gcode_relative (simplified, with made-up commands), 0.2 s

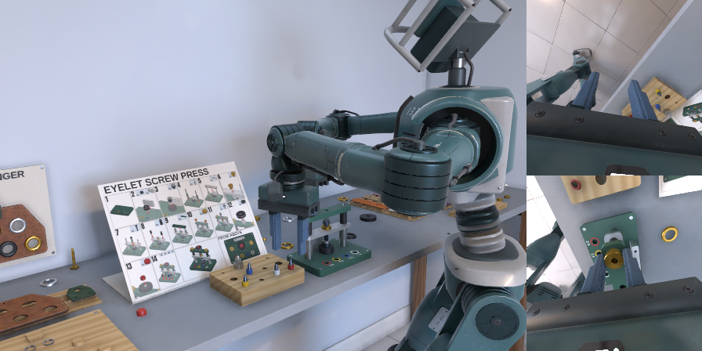R 382 -27 162, 0 0 -100, 82 -57 0, 27. L 347 332 196, 0 -1 -100, 96 -27 0, 45. Base. Camera 134 1192 540, 28 -93 -22, -96 -29 -3

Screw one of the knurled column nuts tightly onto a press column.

T1 G91 G1 X0.0 Y0.0 Z0.0 A-0.1 B0.0 C-7.5 S0.0
